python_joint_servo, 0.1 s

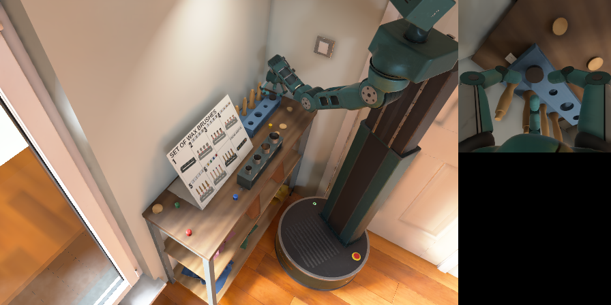R joints 85 42 60 -29 -74 -133, 74 -567 93, 0 0 -100, 66 75 0, 48, tips 0 -32 136, 28 16 136, -28 16 136. Torso joints 731. Base. Camera 915 521 1233, -30 -56 -77, -89 46 1
arm.servo_j([1.492, 0.725, 1.056, -0.502, -1.288, -2.324])
arm.gripper.move(0.048)
arm.move_thumb(0.000, -0.032, 0.136)
arm.move_index(0.028, 0.016, 0.136)
arm.move_middle(-0.028, 0.016, 0.136)
torso.move(0.731)
base.move(0.000, 0.000, 0.000)

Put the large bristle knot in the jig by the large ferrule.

arm.servo_j([1.489, 0.724, 1.030, -0.507, -1.263, -2.310])
